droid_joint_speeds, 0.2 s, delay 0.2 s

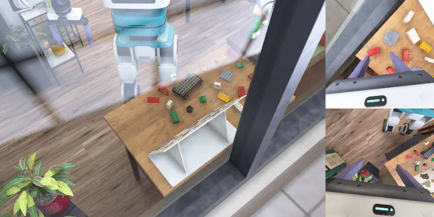R joints 98 51 -66 113 -72 115 -112, 376 -227 372, 0 0 -100, 0 100 0, 128. L joints 91 85 -112 63 -80 70 -19, 352 681 100, 1 1 -100, 8 -100 -1, 78. Torso joints 396. Base. Camera 1321 274 1215, -59 -9 -81, -8 100 -5

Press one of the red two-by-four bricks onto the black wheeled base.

[-0.01, 0.00, 0.00, 0.00, -0.01, 0.00, 0.00, 0.00, -0.14, -0.10, 0.00, -0.18, 0.14, -0.04, -0.03, 0.39, 0.003, 0.000, 0.000, 0.00]
